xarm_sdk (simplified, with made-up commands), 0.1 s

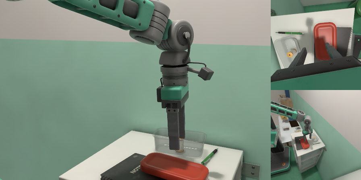R 186 557 88, 6 4 -100, 32 -95 -2, 68. Camera 534 -68 364, -60 77 -20, 79 61 0
arm.set_servo_cartesian([185.6, 556.7, 88.4, -178.9, -3.9, 18.8])
arm.set_gripper_position(522)

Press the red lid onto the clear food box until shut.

arm.set_servo_cartesian([200.3, 525.9, 85.7, -179.6, -2.4, 11.9])
arm.set_gripper_position(797)
